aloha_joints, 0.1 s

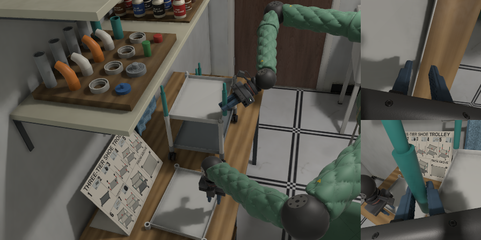R joints 87 29 -98 125 15 -62 -95, 710 133 367, 75 52 -40, 56 -83 0, 20. L joints 85 61 -114 106 -101 64 -46, 698 394 67, 0 0 -100, -100 6 0, 30. Torso joints 778. Base. Camera 447 1259 1298, 29 -70 -65, -95 -30 -10
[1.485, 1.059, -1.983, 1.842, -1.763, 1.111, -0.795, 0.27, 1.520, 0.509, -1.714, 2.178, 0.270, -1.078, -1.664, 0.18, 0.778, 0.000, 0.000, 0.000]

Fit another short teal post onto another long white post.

[1.485, 1.059, -1.983, 1.841, -1.762, 1.110, -0.796, 0.27, 1.515, 0.495, -1.717, 2.150, 0.269, -1.065, -1.669, 0.00, 0.778, 0.000, 0.000, 0.000]
